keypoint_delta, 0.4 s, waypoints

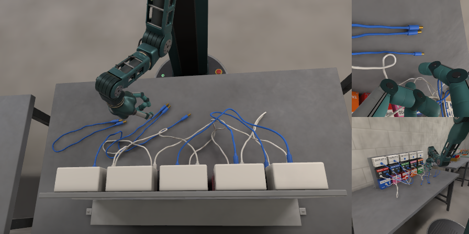R -214 888 337, 51 85 10, 81 -52 27, 34, tips 0 29 106, 20 12 153, -20 11 153. Base. Camera 1799, -11 94 32, 99 11 0

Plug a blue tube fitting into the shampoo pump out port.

R542587496505485569474478592t500500500i500500500m500500500 B500500500
